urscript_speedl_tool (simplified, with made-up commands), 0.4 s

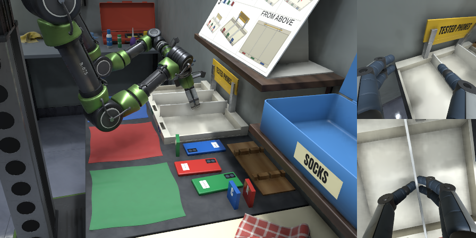R 85 554 1172, 36 93 -1, 16 -7 -98, 0, tips 0 -8 145, 12 8 146, -12 10 146. L 71 481 1467, 88 44 -20, -22 0 -98, 89, tips 0 54 146, 12 -53 147, -12 -52 147. Base. Camera 625, 2 47 88, 100 -3 0

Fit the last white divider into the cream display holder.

right: speedl(in_tool([-0.002, -0.001, 0.003, 0.03, 0.00, -0.02]), a=5)
right: rq_move(255)
right: set_thumb([0.000, 0.000, 0.000])
right: set_index([0.000, 0.000, 0.000])
right: set_middle([0.000, 0.000, 0.000])
left: speedl(in_tool([0.000, 0.000, 0.000, 0.00, 0.00, 0.00]), a=5)
left: rq_move(74)
left: set_thumb([0.000, 0.000, 0.000])
left: set_index([0.000, 0.000, 0.000])
left: set_middle([0.000, 0.000, 0.000])
set_base([0.000, 0.000, 0.000])
